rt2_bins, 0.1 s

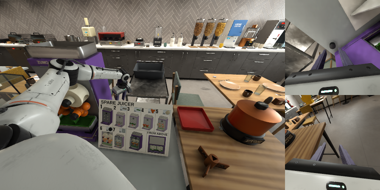R 403 -373 70, 69 -49 -53, -72 -55 -43, 56. L 496 592 117, 0 31 -95, -100 1 0, 52. Base. Head 40 36. Camera 137 56 621, 62 52 -59, 64 -77 0

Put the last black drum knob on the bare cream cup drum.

0 128 128 128 128 128 128 143 128 132 115 128 128 128 152 128 128 128 128 128
